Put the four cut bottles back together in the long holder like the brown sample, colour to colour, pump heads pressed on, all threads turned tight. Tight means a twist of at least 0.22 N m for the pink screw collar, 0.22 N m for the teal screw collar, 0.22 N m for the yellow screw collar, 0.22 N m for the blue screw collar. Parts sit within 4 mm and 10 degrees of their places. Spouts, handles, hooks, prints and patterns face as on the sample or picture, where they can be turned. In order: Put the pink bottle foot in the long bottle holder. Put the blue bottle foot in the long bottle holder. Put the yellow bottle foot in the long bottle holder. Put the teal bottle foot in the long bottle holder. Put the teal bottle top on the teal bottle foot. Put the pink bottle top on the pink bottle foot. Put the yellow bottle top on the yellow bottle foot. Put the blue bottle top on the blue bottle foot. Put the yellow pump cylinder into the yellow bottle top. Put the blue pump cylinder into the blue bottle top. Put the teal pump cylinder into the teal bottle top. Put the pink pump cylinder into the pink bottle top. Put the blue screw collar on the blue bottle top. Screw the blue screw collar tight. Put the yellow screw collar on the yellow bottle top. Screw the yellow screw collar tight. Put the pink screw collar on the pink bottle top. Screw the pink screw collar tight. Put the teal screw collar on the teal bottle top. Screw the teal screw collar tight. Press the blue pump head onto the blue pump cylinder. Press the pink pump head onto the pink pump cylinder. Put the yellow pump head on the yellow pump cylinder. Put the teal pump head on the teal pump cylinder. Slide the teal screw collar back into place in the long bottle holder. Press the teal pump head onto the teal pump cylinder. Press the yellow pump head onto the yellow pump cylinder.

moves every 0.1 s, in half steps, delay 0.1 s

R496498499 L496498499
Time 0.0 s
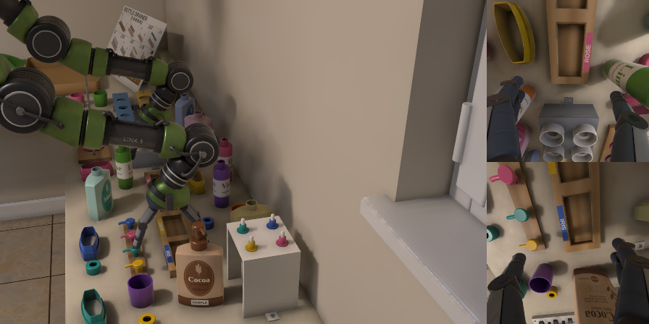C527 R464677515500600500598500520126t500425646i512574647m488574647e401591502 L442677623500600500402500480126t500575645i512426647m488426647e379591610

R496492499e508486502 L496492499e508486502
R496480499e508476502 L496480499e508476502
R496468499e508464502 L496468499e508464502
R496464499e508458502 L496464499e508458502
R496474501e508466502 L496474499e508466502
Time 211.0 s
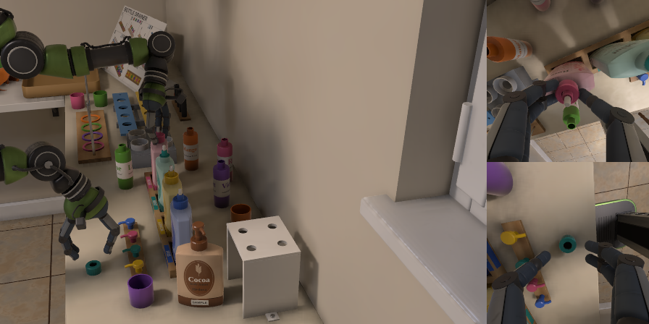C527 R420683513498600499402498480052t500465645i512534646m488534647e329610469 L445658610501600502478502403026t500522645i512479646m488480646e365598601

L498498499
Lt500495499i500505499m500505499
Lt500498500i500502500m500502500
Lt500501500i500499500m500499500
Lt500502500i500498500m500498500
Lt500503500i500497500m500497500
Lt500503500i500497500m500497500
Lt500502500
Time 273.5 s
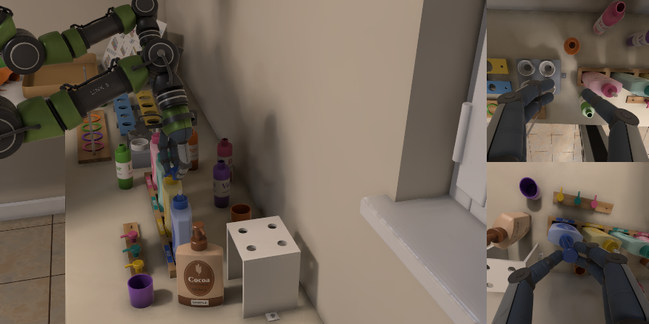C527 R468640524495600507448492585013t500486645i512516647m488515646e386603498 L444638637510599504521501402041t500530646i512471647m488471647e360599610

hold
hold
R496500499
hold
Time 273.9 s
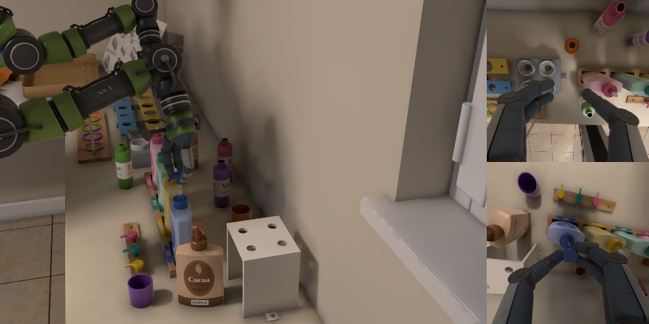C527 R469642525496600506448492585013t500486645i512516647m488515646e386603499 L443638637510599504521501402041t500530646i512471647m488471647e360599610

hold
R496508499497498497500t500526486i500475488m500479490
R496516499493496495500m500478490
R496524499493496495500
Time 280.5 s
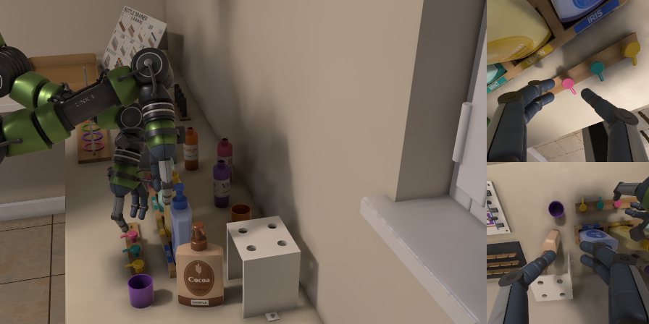C527 R465638501500600500474500596036t500473646i512526647m488526646e381606491 L437680539502600504465505406040t500529646i512472647m488472647e361601575

L497526501t500494498i500505499m500504499
L497540501t500498500i500502500m500501500
L497544501t500496499i500504499m500503499
L496540500t500500501i500501500m500500501
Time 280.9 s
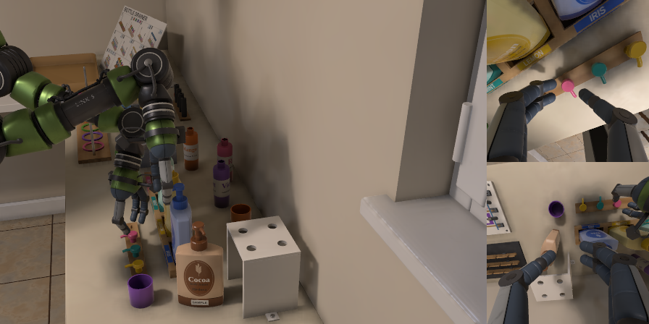C527 R465638501500600500474500596036t500473646i512526647m488526646e381606491 L437685540502600504465505406033t500525645i512475646m488474646e364600574

L497530501t500496499i500504499m500503499
L497516501t500502501i500499501m500500501
R497498501
hold
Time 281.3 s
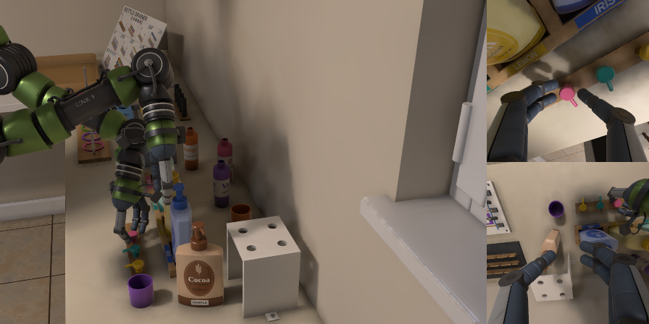C527 R465638501500600500474500596036t500473646i512526647m488526646e381606491 L437690540502600504465505406029t500523645i512477646m488476646e365599574

Lt500501500i500499500
hold
Rt500498500i500502500m500502500 Lt500495500i500505500m500505500
hold
Lt500495500i500505500m500506500
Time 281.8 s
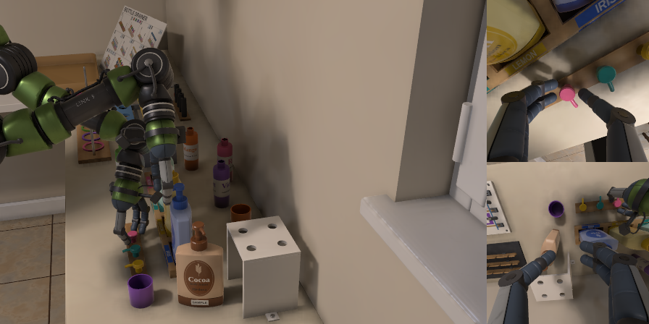C527 R465638501500600500474500596038t500472646i512527647m488527646e381606491 L437690540502600504465505406029t500523646i512478647m488477647e365599574

Lt500495500i500506500m500506500
Lt500495500i500506500m500506500
Lt500495500i500506500m500506500
Lt500500499i500506500m500501500
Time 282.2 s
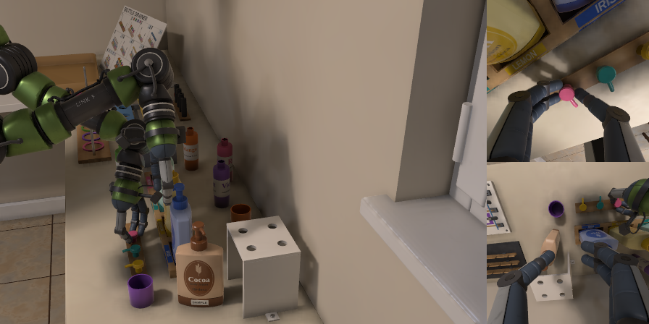C527 R465638501500600500474500596040t500471646i512528647m488528646e381606491 L437690540502600504465505406017t500518646i512484647m488483647e365599574

Lt500494498i500504498m500505498
Lt500484493i500511495m500513495
L497500501t500476489i500516492m500518492
Lm500518492
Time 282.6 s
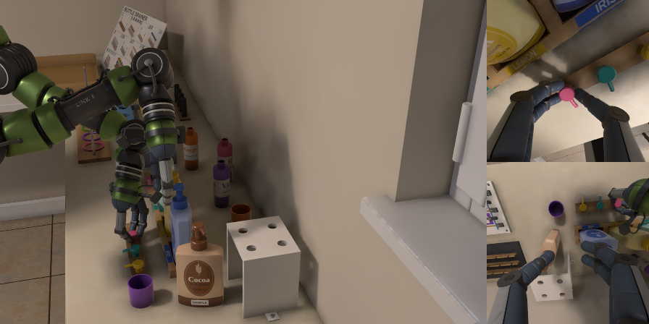C527 R465638501500600500474500596040t500471646i512528647m488528646e381606491 L437690540502600504465505406014t500516645i512486646m488484647e365599574

Li500517493m500519492
hold
Lt500478489i500517492
R495502502 L497494501i500518492m500520491
R485514505 L495480507t500477489
R472532511 L490460520500498500500m500521491
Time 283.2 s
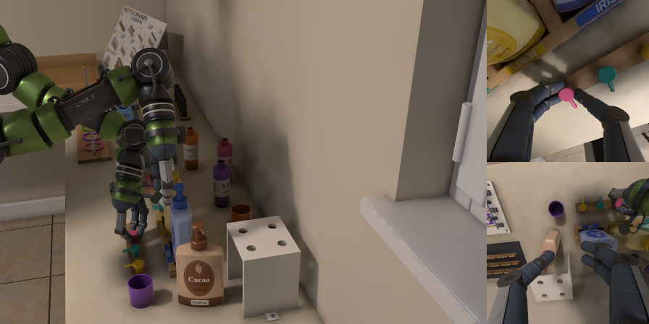C527 R465638501500600500474500596040t500471646i512528647m488528646e381606491 L437690540502600504465505406013t500515644i512486646m488484647e365599574

R457554518 L479444545500492500500i500519491
R447572523502502501500 L470432570500486500500
R437588526 L461428592500482500500
R433598526504502501500 L460426602502480501500
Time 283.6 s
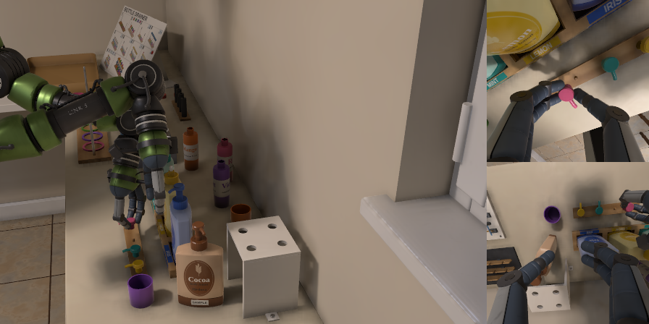C527 R459646503500600501474499597040t500471646i512528647m488528646e375608490 L435682546502600504469504405013t500515644i512487646m488484647e357604578

R432604528504502501500 L462424607502478501500
R437604526504502501500 L468422608502478501500
R450602524504502501500 L480422610502478501500
R467594520 L495420609504480501500
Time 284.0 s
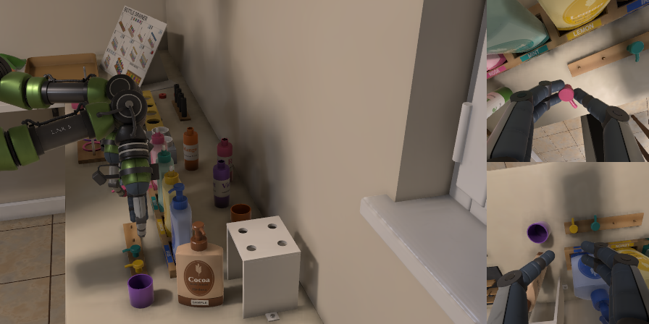C527 R447666508499600503475497597040t500471646i512528647m488528646e364611487 L428667565501600504482505402013t500515644i512487646m488484647e344609585

R486578514 L513420609504480501500
R503560510 L527420606504480500500
R509534505 L541422603503478499500
L551426598502478501500
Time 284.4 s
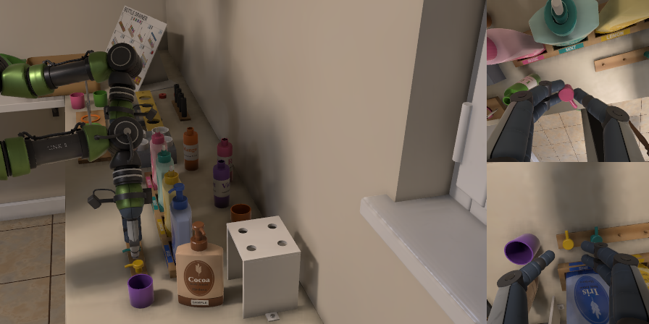C527 R445679511499600503476496597040t500471646i512528647m488528646e365611488 L431654584501600506494506400013t500515644i512487646m488484647e347608590

L561426595502478501500m500522490
L564430592502480501500
L561440589502482501500
L552456579503484499500
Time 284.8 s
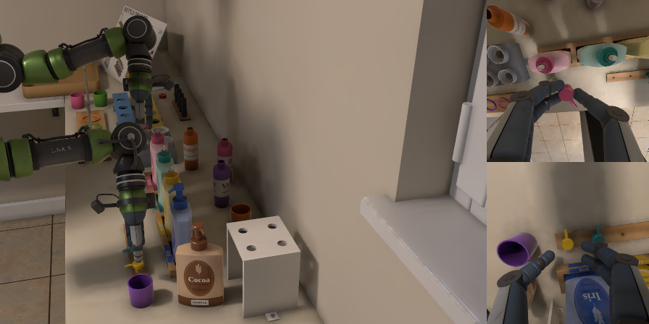C527 R446680511499600504476496597040t500471646i512528647m488528646e365611488 L440643599500600506506506400013t500515644i512487646m488484647e356604594

L527490555503488499500
L500518528
L488526508
L490516498
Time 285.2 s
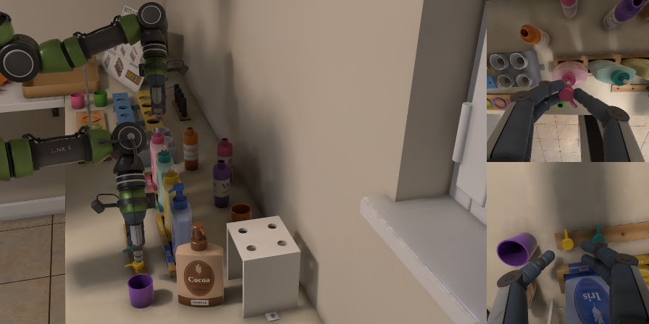C527 R446680511499600504476496597040t500471646i512528647m488528646e365611488 L446640610499600507513507401013t500515644i512487646m488484647e363600599

hold
hold
hold
hold
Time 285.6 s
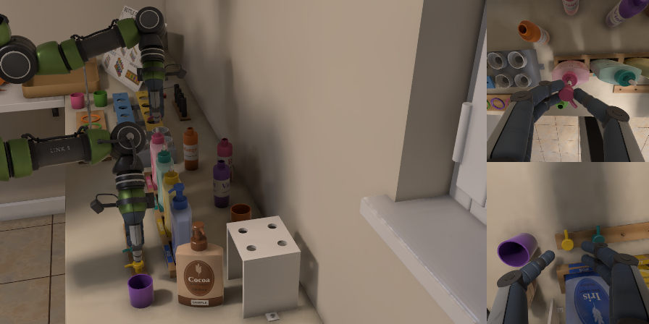C527 R445680511499600504476496597040t500471646i512528647m488528646e365611488 L445642609499600507513507401013t500515644i512487646m488484647e361601599

hold
R498512499t500504499i500497499m500498500 L496506499502500501500t500475488i500521490m500524489
R497526497t500513496i500490498m500491498 L495516496503502503500t500475487m500524488
R497540497503502499500t500505499i500497500m500497500 L497524497
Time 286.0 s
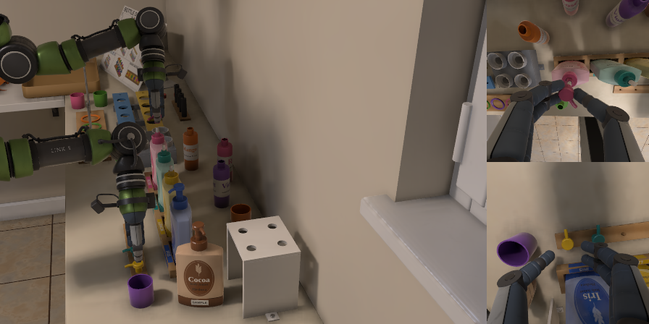C527 R446681511499600504476496597036t500473645i512526646m488527646e365611488 L445643609499600508513508401013t500515644i512487646m488484647e361601599

R499544497t500513496i500489497m500489497 L499526497
R500542500t500495502i500503501m500502501 L500522500502500501500
R498532499500500500500 L498522499
R498518499 L496520499
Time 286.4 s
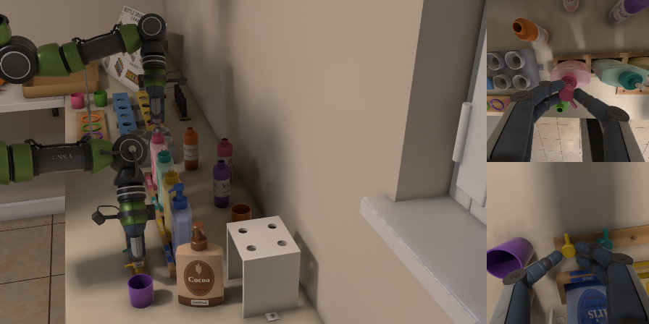C527 R446688511499600505477495597024t500480644i512521645m488521645e366610489 L445647609498600509512509401012t500515644i512487646m488485646e361601598

L496524500
L496524500
L496524500
L496526500
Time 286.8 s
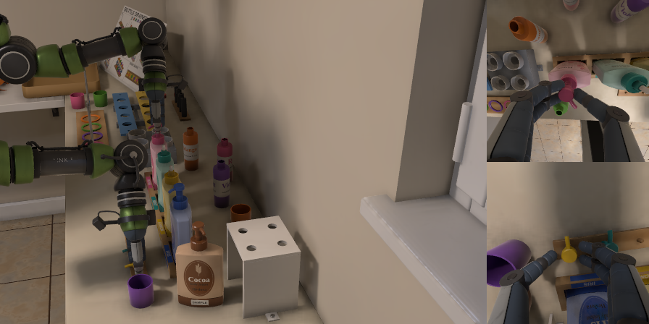C527 R445690510499600504476495597032t500475645i512525647m488524646e367610489 L445649609498600509512510401012t500515644i512487646m488485646e361601598

L496526500
L496524500
L496524500
L496524500t500474486m500523490
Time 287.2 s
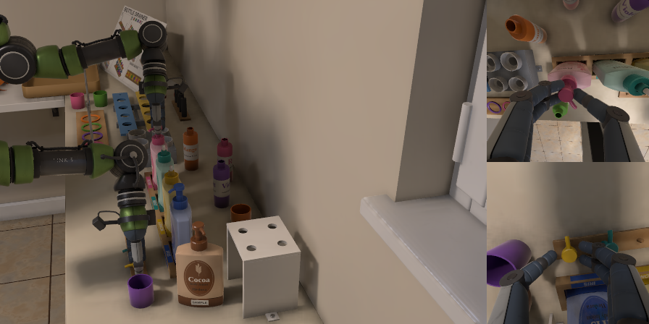C527 R445690510499600504476495597033t500475645i512525647m488524646e367610489 L445651609498600510512510401012t500515644i512486646m488484646e361601598

hold
hold
L495520502
L493514502
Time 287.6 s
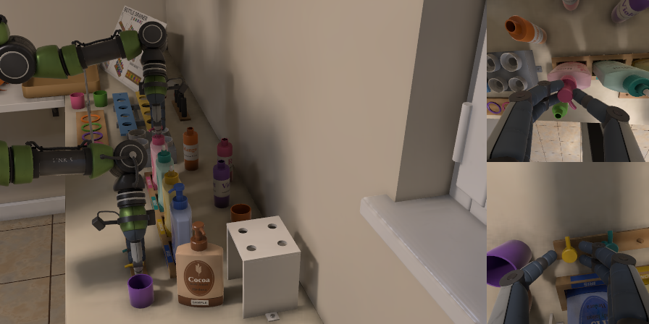C527 R445690510499600504476495597033t500475645i512525647m488524646e367610489 L446651609498599510513510401012t500514643i512486646m488484646e362601598

R499500502 L493504502
L493498502
L496492500
L496492500
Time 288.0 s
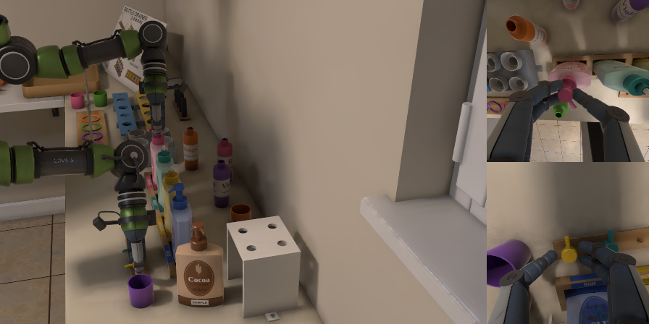C527 R446690511499600504476496597033t500475645i512525647m488524646e367610489 L445650609498600510512510401012t500514643i512486646m488483646e361601598

hold
hold
hold
hold
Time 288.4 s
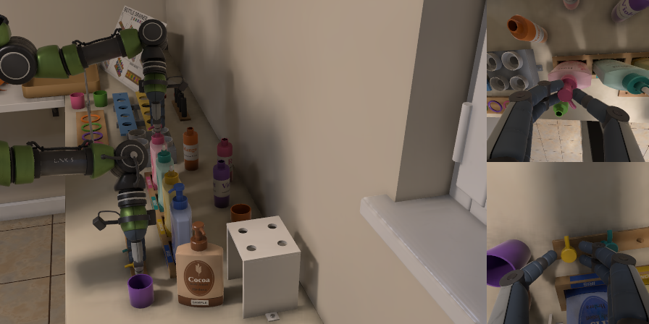C527 R445690511499600504476496597033t500475645i512525647m488524646e367610489 L445650609498600509513510401012t500514643i512485646m488483646e361601598

hold
hold
R500500500
R500500500
hold
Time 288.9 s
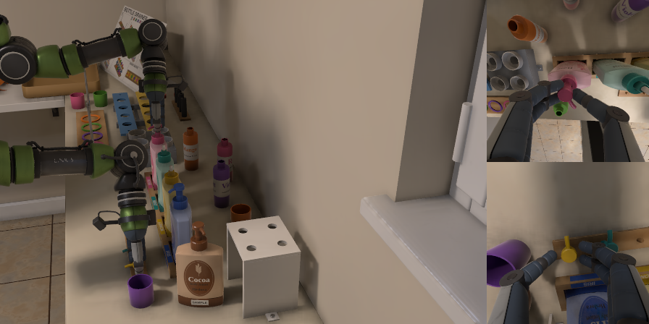C527 R446690511499600504476496597033t500475645i512525647m488524646e367610489 L445650609498600510513510401012t500514643i512485646m488483646e361601598

hold
hold
Rt500505500i500495500m500495500 Lt500487495i500512496m500513496
Lt500501500i500501500m500501500
Rt500505500i500495500m500495500 Lt500501500i500499500m500499500
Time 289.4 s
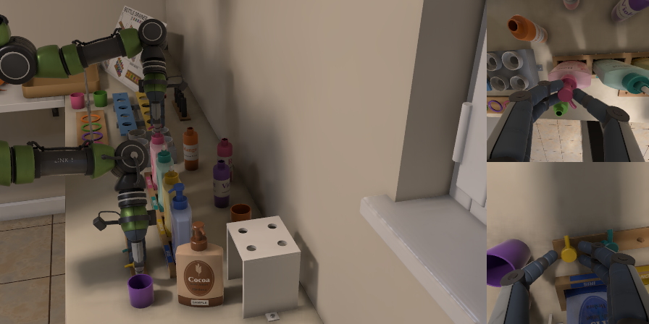C527 R446690511499600504476495597026t500478645i512521647m488521647e367610489 L445649609498600510513510401014t500515644i512485646m488483647e361601598

Rt500505500i500495500m500495500 Lt500502500i500497500m500497500
Rt500505500i500495500m500495500 Lt500502500i500496500m500496500
Rt500505500i500495500m500495500 Lt500508500i500490500m500493500
Rt500499500i500500499m500495500 Lt500510501
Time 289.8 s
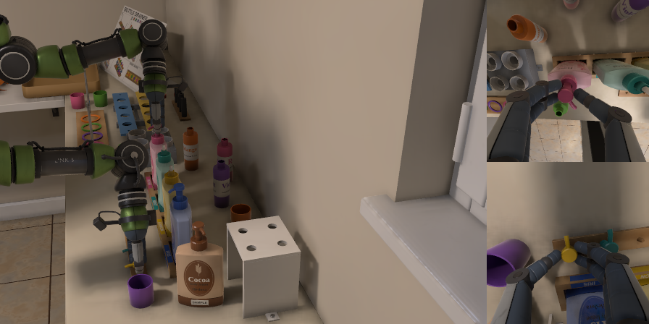C527 R446690511499600504476496597017t500483646i512517647m488516647e367610489 L445650609497600509512510401023t500519644i512480646m488478647e361601598

Rt500506498i500496499m500496499 Lt500507501i500494500
Rt500516493i500488495m500490495 Lt500503501
Rt500524488i500482493m500484492 Lt500501501
Rt500518492i500485495m500487495
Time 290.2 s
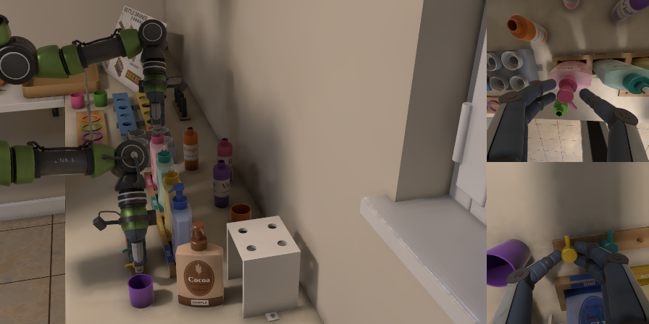C527 R446690511499600504476496597014t500484645i512517646m488515646e367610489 L445650609498600509513510401035t500526645i512474646m488474647e361601598

Ri500485494m500487495
Rt500516493i500484494 L498492499
L498482499
L500468500499500497500
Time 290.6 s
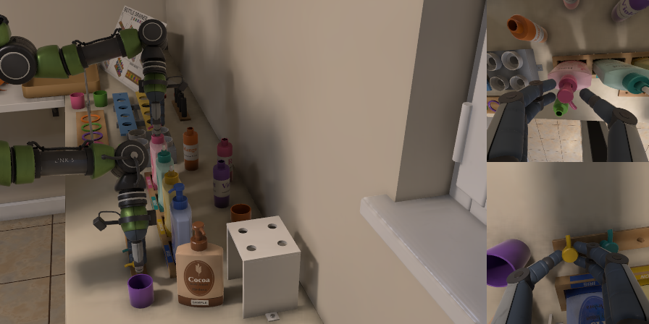C527 R446690511499600504476496597014t500485644i512517647m488515646e367610489 L445649609498600509512510401035t500527645i512474646m488474647e361601598

L506456500497502497500
R498488499 L515448501491506495500
R498466499 L523446502488510493500
R500438500500494500500 L526456503486510491500
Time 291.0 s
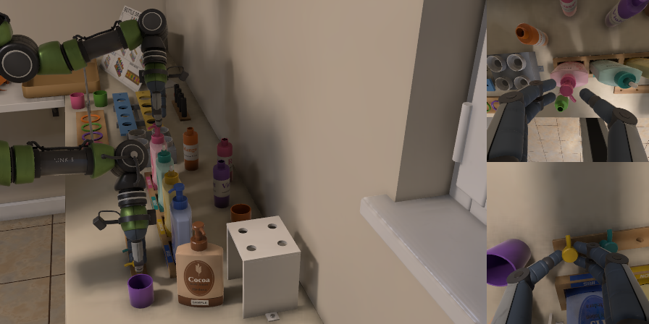C527 R446689511499600504476496597014t500485644i512517647m488515646e367610489 L447642609500600507511507401035t500527645i512474646m488474647e362600599

R500414500500488500500 L525474503489508494500
R501394503502482501500 L518488503493504495500
R499380508502478501500i500482493m500491497 L508496501
R503376520502476501500t500517493m500490496
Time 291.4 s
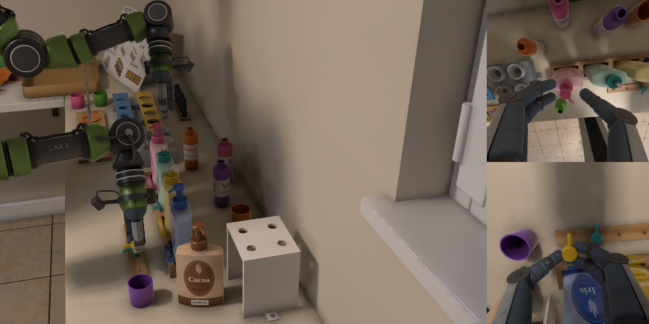C527 R446675511499600505470495595012t500485644i512517647m488512645e364611488 L451638610504600501507500400035t500527645i512474646m488474647e366598601

R508376535502476501500t500519491i500480491m500488495
R516384553502476501500t500521490i500478490m500486494
R523396570502476501500t500522489i500477489m500485493
R528412585501476503500i500476489
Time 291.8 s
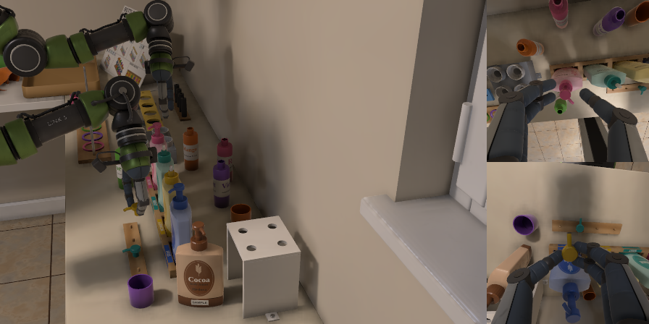C527 R449652519498600506455494589012t500486644i512517647m488511645e367610490 L451638610504600500507500400035t500527645i512474646m488474647e367598602

R531426599501478503500m500487494
R533438606502478501500
R535448611502476501500m500489496
R534460609502476501500
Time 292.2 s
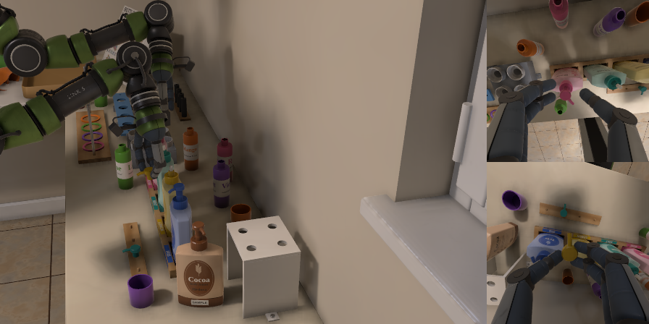C527 R454642534496600506445493583011t500486644i512518647m488510644e375607498 L452638610504600500507500400035t500527645i512474646m488474647e367598602

R535474601502478501500
R530498580502484501500
R525520552
R514530525
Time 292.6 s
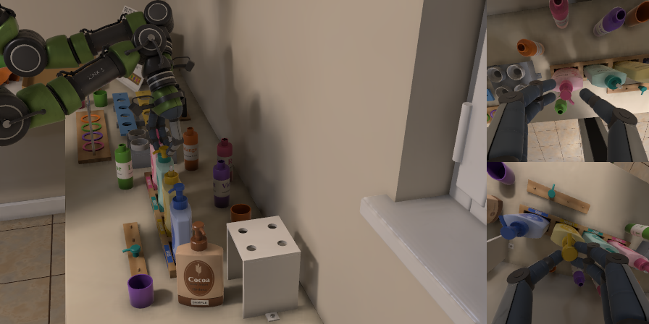C527 R460639551494600505435492576011t500486644i512518647m488510644e384601508 L451638610504600500507500400035t500527645i512474646m488474647e366598601

R505522508
hold
hold
hold
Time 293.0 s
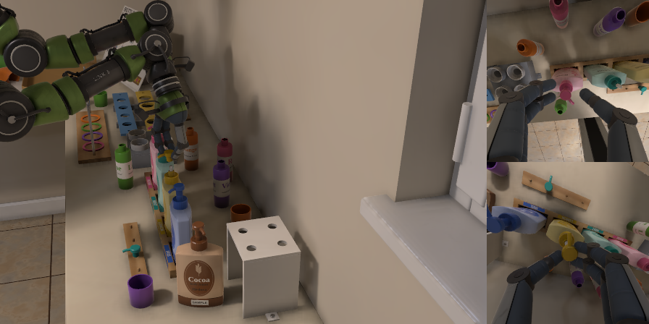C527 R461642553495600506434492575011t500486644i512518647m488510644e386600510 L451638610504600500507500400035t500527645i512474646m488474647e366598601

Ri500475488m500490496
hold
R499498497
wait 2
R497506497502486501500t500524488i500473487m500489496
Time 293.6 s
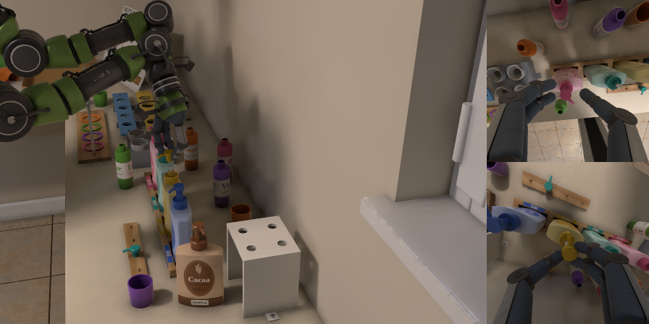C527 R461642553495600506435492575011t500486644i512518647m488510644e386600510 L451638610504600500507500400035t500527645i512474646m488474647e366598601

R497514497504474501500i500472486m500488495
R498522495504472501500
R497524497504480501500
R497524497
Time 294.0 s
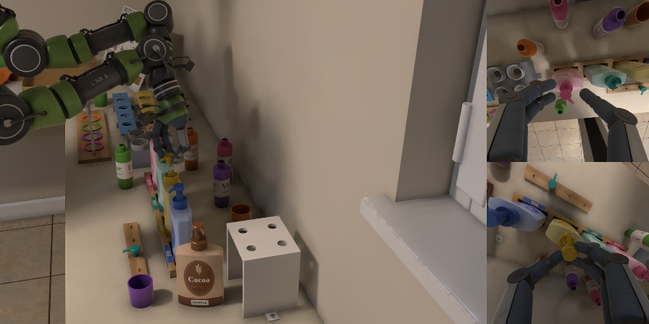C527 R461645553493600507426490566011t500486644i512518647m488510645e384601508 L451638610504600500507500400035t500527645i512474646m488474647e366598601

R496522499
R497522497
R497526497
R499524497
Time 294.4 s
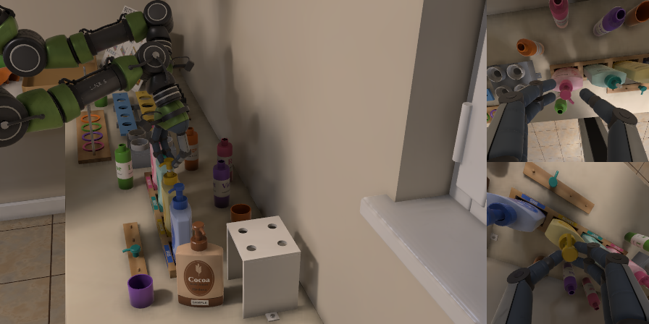C527 R461648553493599507424490564011t500486644i512517647m488511645e384601507 L451638610504600500507500400035t500527645i512474646m488474647e367598601

R497526497
R497526497
R495526496
R495528496t500525487i500476490m500483492
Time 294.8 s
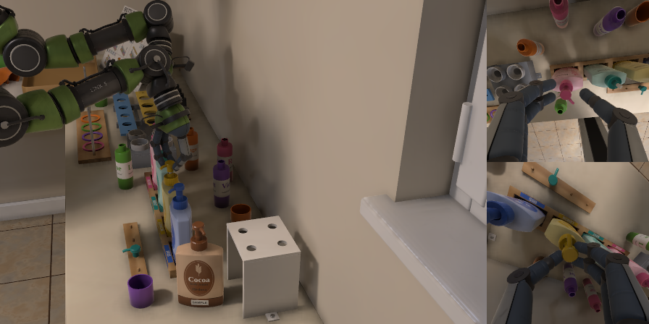C527 R461650553493599508424490564011t500486643i512518646m488511645e384601507 L451638610504600500507500400035t500527645i512474646m488474647e367598601

R495528496
R497528497
hold
hold
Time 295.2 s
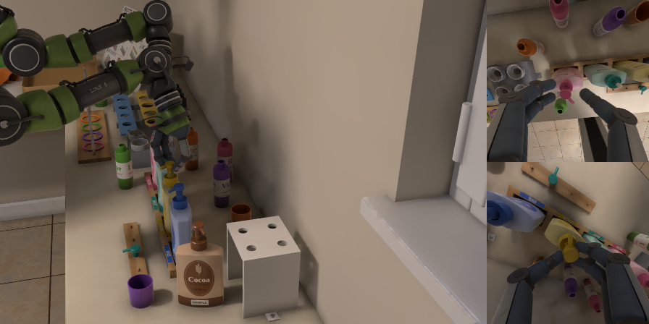C527 R462650553493599508424490564011t500488643i512519646m488512645e384601508 L451638610504600500507500400035t500527645i512474646m488474647e367597602

R493524495
R493516495
R493508495
R493500495
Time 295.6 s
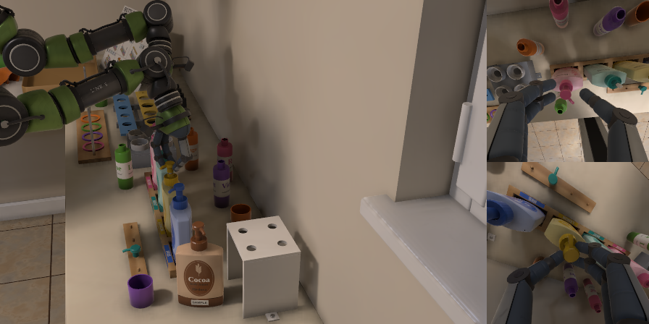C527 R462650553493599508424489564011t500488642i512519646m488512645e384601508 L451638610504600500507500400035t500527645i512474646m488474647e367597602

R495494496
R495494496 L499498497
hold
hold
